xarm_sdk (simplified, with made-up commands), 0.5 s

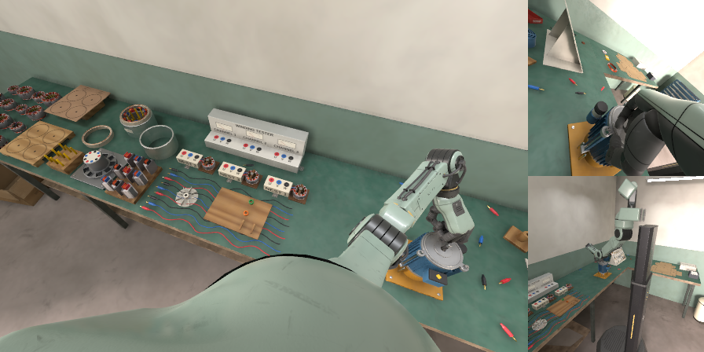R 575 -420 186, -4 -3 -100, -73 -69 4, 6, tips 22 38 128, 24 74 131, 8 52 89, -14 49 79. Base. Head 19 54. Camera 99 24 923, 55 19 -81, 33 -94 0
arm.set_servo_cartesian([574.7, -419.5, 185.9, 177.4, 0.2, -46.7])
arm.set_gripper_position(43)
arm.move_thumb(21.6, 38.5, 128.4)
arm.move_index(24.0, 74.4, 130.8)
arm.move_middle(8.1, 52.4, 88.8)
arm.move_ring(-13.6, 48.6, 79.0)
base.move(0.0, 0.0, 0.0)
head.move(19.2, 54.4)

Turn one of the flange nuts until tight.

arm.set_servo_cartesian([578.2, -424.4, 185.5, 177.5, -0.2, -23.5])
arm.set_gripper_position(40)
arm.move_thumb(22.4, 38.5, 129.2)
arm.move_index(23.4, 74.0, 130.0)
arm.move_middle(8.1, 51.9, 88.9)
arm.move_ring(-13.6, 48.5, 79.4)
base.move(0.2, 0.0, 0.0)
head.move(19.1, 54.4)
